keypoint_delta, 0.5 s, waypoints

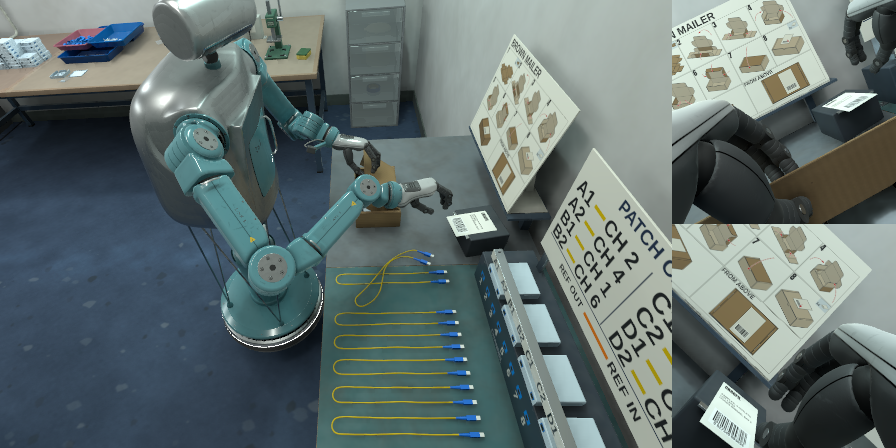R 215 661 660, 56 83 8, 82 -56 12, 22, tips 15 29 124, 21 65 125, 4 65 126. L 49 691 858, 39 86 -34, -91 42 1, 21, tips 16 -29 123, 21 -63 124, 5 -67 124. Base. Camera 1621, -5 73 68, 100 7 0

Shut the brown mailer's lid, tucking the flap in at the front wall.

R500500500497502499504497500t500500500i500501500m500500500 L460549500544485500545461500t499504501i500495501m500498500 B500500500
